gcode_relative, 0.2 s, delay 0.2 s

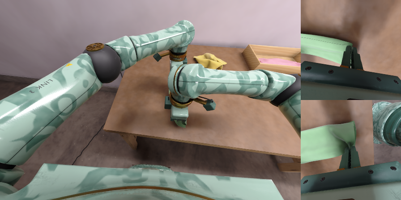R 360 -82 79, 3 -4 -100, -100 5 -4, 3. L 562 -86 76, -5 -3 -100, 100 -4 -5, 4. Base. Camera 169 4 481, 54 3 -84, 6 -100 0

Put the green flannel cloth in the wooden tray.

T1 G91 G1 X-0.2 Y-4.9 Z17.8 A-0.9 B0.2 C1.0 S3.6
T2 G91 G1 X1.3 Y-1.7 Z17.9 A-0.7 B0.1 C1.0 S4.3
